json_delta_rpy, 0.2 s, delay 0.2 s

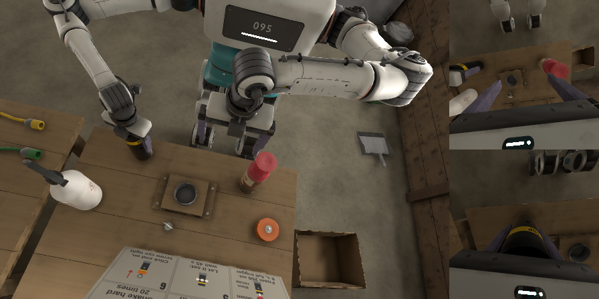R 409 -309 86, 0 0 -100, 22 98 0, 67. L 440 -19 301, 0 0 -100, 0 100 0, 128. Base. Camera 712 -51 845, -42 4 -91, -18 97 13

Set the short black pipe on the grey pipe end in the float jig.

{"right": {"position": {"x": 0.4, "y": -0.4, "z": 21.4}, "grip": 0.45}}
